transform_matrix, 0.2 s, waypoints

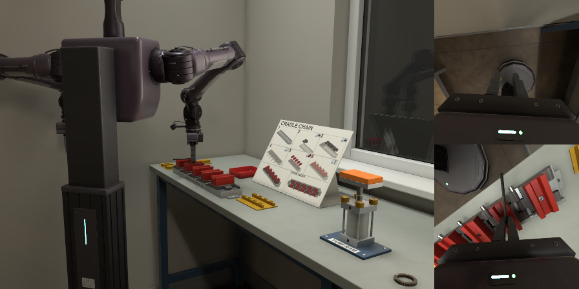R 473 -125 92, 0 0 -100, 96 30 0, 4. L 285 370 140, 0 0 -100, 57 -82 0, 26. Base. Camera -1213 -740 471, 94 28 -17, 29 -96 0
right matrix: -0.296 0.955 0.005 0.473 0.955 0.296 0.001 -0.125 0.000 0.005 -1.000 0.092; gripper: 0.004
left matrix: 0.822 0.570 -0.005 0.285 0.570 -0.822 0.002 0.370 -0.003 -0.004 -1.000 0.140; gripper: 0.026
base: 0.000 0.000 0.000

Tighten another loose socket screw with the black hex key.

right matrix: 0.148 0.989 0.002 0.474 0.989 -0.148 -0.001 -0.125 -0.001 0.003 -1.000 0.092; gripper: 0.000
left matrix: 0.822 0.570 -0.005 0.285 0.570 -0.822 0.002 0.370 -0.003 -0.005 -1.000 0.141
